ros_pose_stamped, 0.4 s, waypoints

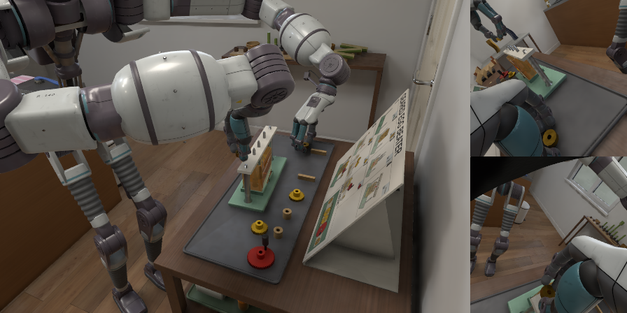R 637 88 188, -2 2 -100, -86 51 3, 19, tips 22 40 152, 33 80 154, 9 80 154. L 601 439 27, 0 -3 -100, -2 100 -3, 38, tips 21 -29 153, 33 -87 155, 9 -87 154. Base. Camera 1102 -403 605, -59 60 -54, 74 67 -6
right_pose: {position: {x: 0.6370, y: 0.0877, z: 0.1880}, orientation: {x: 0.493, y: -0.870, z: -0.015, w: 0.005}}
right_gripper: {position: 0.0194}
right_thumb: {thumb_x: 0.0220, thumb_y: 0.0401, thumb_z: 0.1521}
right_index: {index_x: 0.0332, index_y: 0.0799, index_z: 0.1540}
right_middle: {middle_x: 0.0090, middle_y: 0.0798, middle_z: 0.1536}
left_pose: {position: {x: 0.6011, y: 0.4391, z: 0.0270}, orientation: {x: 0.009, y: -1.000, z: 0.014, w: 0.000}}
left_gripper: {position: 0.0378}
left_thumb: {thumb_x: 0.0213, thumb_y: -0.0288, thumb_z: 0.1530}
left_index: {index_x: 0.0335, index_y: -0.0872, index_z: 0.1547}
left_middle: {middle_x: 0.0092, middle_y: -0.0869, middle_z: 0.1542}
base: {forward: 0.0000, left: 0.0000, turn_left: 0.000}

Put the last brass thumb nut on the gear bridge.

right_pose: {position: {x: 0.6398, y: 0.0999, z: 0.1742}, orientation: {x: 0.616, y: -0.787, z: -0.016, w: 0.009}}
right_gripper: {position: 0.0046}
right_thumb: {thumb_x: 0.0227, thumb_y: 0.0474, thumb_z: 0.1501}
right_index: {index_x: 0.0325, index_y: 0.0756, index_z: 0.1528}
right_middle: {middle_x: 0.0089, middle_y: 0.0762, middle_z: 0.1525}
left_pose: {position: {x: 0.6012, y: 0.4394, z: 0.0234}, orientation: {x: 0.008, y: -1.000, z: 0.018, w: 0.000}}
left_gripper: {position: 0.0395}
left_thumb: {thumb_x: 0.0202, thumb_y: -0.0268, thumb_z: 0.1531}
left_index: {index_x: 0.0335, index_y: -0.0874, index_z: 0.1545}
left_middle: {middle_x: 0.0092, middle_y: -0.0871, middle_z: 0.1543}
base: {forward: 0.0000, left: 0.0001, turn_left: 0.000}
